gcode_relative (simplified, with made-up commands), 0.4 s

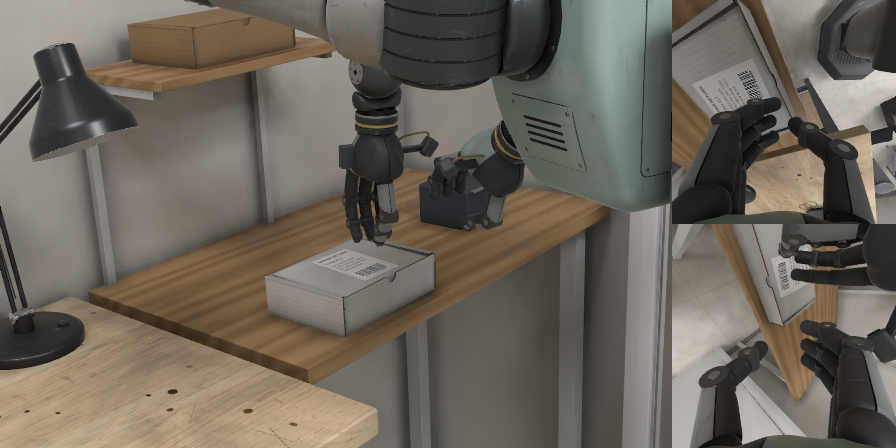R 438 -18 175, 71 8 -70, 70 9 71, 37, tips 0 -28 145, 23 27 146, 0 27 146, -23 27 147. L 494 88 140, 4 4 -100, -99 11 -4, 13, tips 0 14 143, 23 -12 146, 0 -16 147, -23 -12 146. Base. Camera -717 738 616, 85 -41 -32, -45 -89 -6

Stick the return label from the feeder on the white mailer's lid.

T1 G91 G1 X-3.0 Y0.1 Z5.0 A0.0 B0.0 C0.0 S69.6
T1 M100 (thumb) 0.0 -11.1 0.1
T1 M100 (index) 0.0 11.1 0.1
T1 M100 (middle) 0.0 11.1 0.1
T1 M100 (ring) 0.0 11.1 0.1
T2 G91 G1 X-67.4 Y74.6 Z22.7 A3.0 B-4.0 C-12.8 S71.6
T2 M100 (thumb) 0.0 8.7 -0.3
T2 M100 (index) 0.0 -10.0 -0.3
T2 M100 (middle) 0.0 -9.5 -0.7
T2 M100 (ring) 0.0 -10.0 -0.2
